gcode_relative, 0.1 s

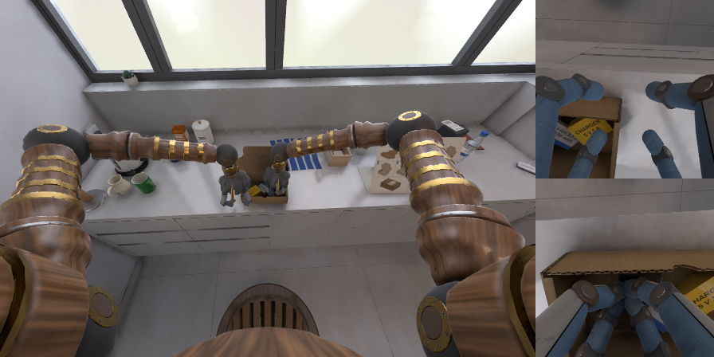R 642 -34 37, -3 8 -100, 71 70 3, 0, tips 0 -9 179, 10 0 180, 0 9 179, -10 0 179. L 573 141 95, 1 -2 -100, -77 64 -2, 76, tips 0 48 179, 47 0 179, 0 -48 179, -47 0 178. Base. Head 0 52. Camera 109 0 828, 62 0 -78, 0 -100 0

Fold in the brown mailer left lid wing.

T2 G91 G1 X-0.3 Y0.4 Z-9.9 A0.3 B0.1 C0.1 S81.2
T2 M100 (thumb) 0.0 1.5 0.0
T2 M100 (index) 2.2 0.0 0.0
T2 M100 (middle) 0.0 -1.7 0.0
T2 M100 (ring) -1.2 0.0 0.0
